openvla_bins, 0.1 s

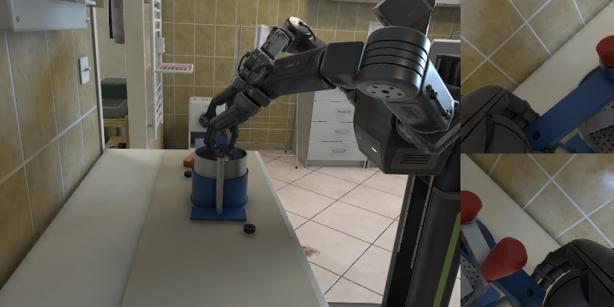R -25 -85 1092, -5 93 37, -100 -3 -4, 26, tips 13 21 104, 18 59 105, 3 60 105, -11 55 102, -23 57 92. L -20 -8 899, -5 93 37, 100 3 4, 18, tips 13 -24 105, 18 -55 105, 4 -54 105, -11 -52 102, -23 -53 92. Base. Camera 1275, 4 -95 -32

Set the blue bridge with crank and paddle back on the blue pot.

128 129 128 128 128 128 34 128 128 128 128 128 128 128 128 128 128 128 128 128 128 128 128 129 128 128 128 128 51 128 128 128 128 128 128 128 128 128 128 128 128 128 128 128 128 128 128
